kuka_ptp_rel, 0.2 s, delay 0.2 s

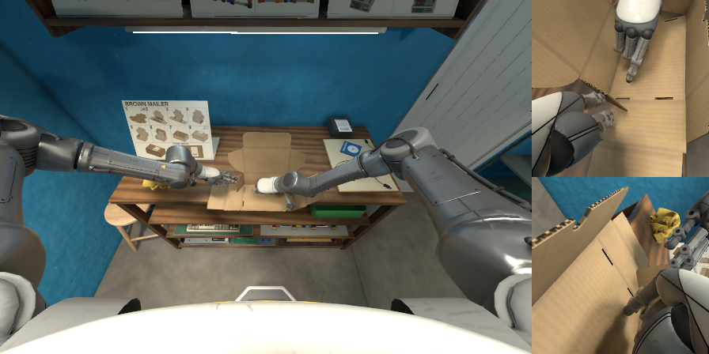R joints 69 33 -117 86 -29 -16 80, 589 6 833, 44 0 -90, 7 100 3, 72, tips 9 -10 132, 16 109 135, 6 47 80, -11 44 71. L joints 70 61 -109 109 62 -25 27, 552 230 884, -20 12 -97, -59 78 22, 39, tips 30 -105 101, 28 -153 107, 5 -166 110, -19 -157 105. Torso joints 854. Base. Head 0 52. Camera 128 4 1545, 61 0 -79, 0 -100 0

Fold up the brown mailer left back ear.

R: PTP_REL {A1 0.17, A2 0.12, A3 -0.05, A4 0.22, A5 0.07, A6 -0.02, A7 0.03}
R: GRIP(56.9)
L: PTP_REL {A1 -0.52, A2 -2.89, A3 2.70, A4 0.93, A5 -3.06, A6 -6.07, A7 10.98}
L: GRIP(41.0)
L: SET_index({index_x 1.0, index_y -2.1, index_z -2.8})
SET_torso({t1 -1.6})
